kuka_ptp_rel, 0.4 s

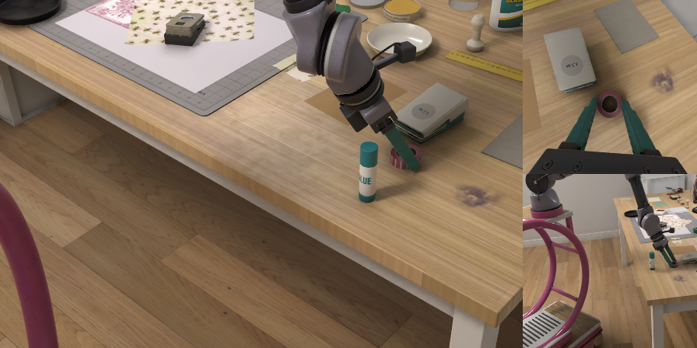R joints 59 68 -16 94 141 16 47, 440 -764 17, 12 -49 -87, -97 -24 0, 44. Camera -574 -547 778, 79 0 -61, -3 -100 -5

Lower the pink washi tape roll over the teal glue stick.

PTP_REL {A1 0.19, A2 -0.69, A3 0.22, A4 0.35, A5 -0.30, A6 -0.36, A7 0.14}
GRIP(38.6)
